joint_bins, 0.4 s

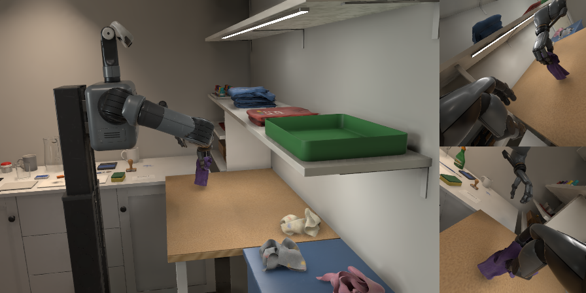R joints 68 20 -89 99 50 -30 22, 409 240 951, 2 17 -99, 10 98 17, 6, tips 16 34 123, 24 56 125, 6 57 126, -13 50 121. L joints -29 40 45 108 100 -76 -59, 359 524 1007, 28 -18 -94, -78 53 -33, 50, tips 17 -13 124, 27 -80 125, 6 -80 124, -16 -80 121. Torso joints 759. Base. Camera 223 -1634 1463, 14 97 -22, 99 -15 -4

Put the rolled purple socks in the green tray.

128 128 128 128 128 128 128 0 128 128 128 128 128 128 128 128 128 128 128 128 128 128 128 128 128 129 128 132 128 128 128 128 128 128 128 128 128 128 128 128 132 128 128 128
